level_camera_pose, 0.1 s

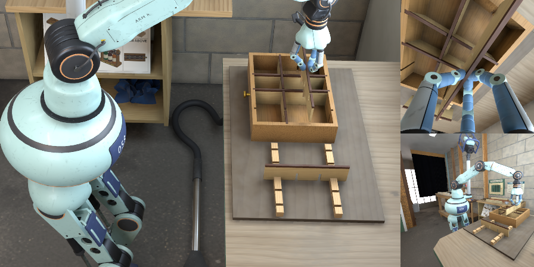R 333 1248 1468, -1 100 -3, 100 1 -3, 1, tips 0 -11 144, 5 5 142, -5 5 142. Base. Camera 2189, 1 72 69, 100 -2 0
R583812617499600497600501497001t500500500i500500500m500500500 B500500500

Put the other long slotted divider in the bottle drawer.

R583813617502600498600498497030t500526481i472482473m528482472
